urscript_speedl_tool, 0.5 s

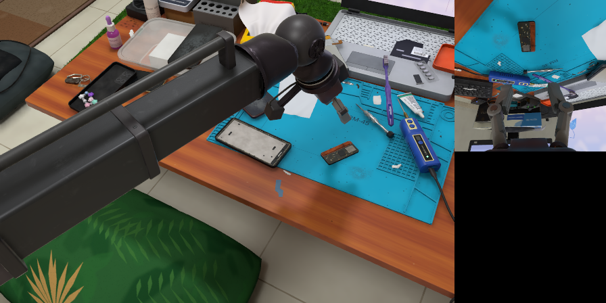R 146 581 588, 38 91 18, -43 0 90, 44. Camera 717, -6 76 65, 100 8 0

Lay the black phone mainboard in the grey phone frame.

speedl(in_tool([0.042, 0.000, 0.089, 0.00, -0.03, 0.00]), a=5)
rq_move(95)
